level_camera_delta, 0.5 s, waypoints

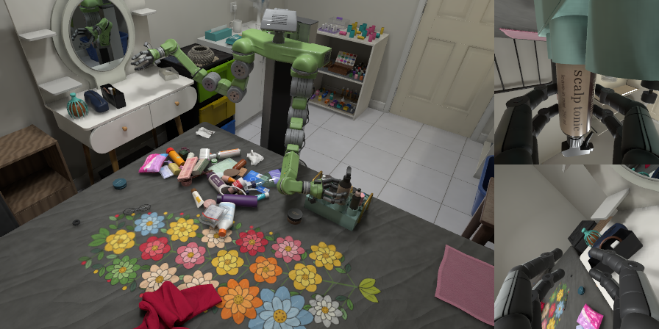R -611 699 1788, -72 17 -67, -37 72 59, 40, tips 18 -28 147, 18 28 146, -18 28 147, -18 -28 147. L 466 986 1076, 99 0 -11, 11 0 99, 46, tips 19 30 146, 18 -32 146, -18 -32 146, -18 30 146. Base. Camera 1163, 2 62 79, 100 -3 0

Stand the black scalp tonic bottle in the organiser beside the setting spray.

R500500500500500500501t500500500i500500500m500500500r500500500 L499501500500500500504t500502500i500498500m500498500r500502501
